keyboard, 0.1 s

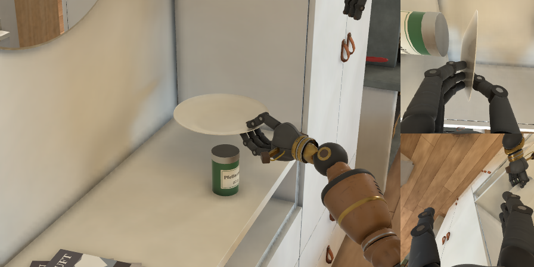R 412 455 1524, 0 100 0, -94 0 -34, 126, tips 0 -75 145, 23 74 147, 0 74 147, -23 74 147. L 114 734 1455, -69 2 72, -1 -100 2, 1, tips 0 8 144, 23 -10 145, 0 -10 145, -23 -10 145. Camera 1732, -1 46 89, 100 2 0

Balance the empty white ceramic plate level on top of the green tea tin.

L> d1 f2 s19 x1
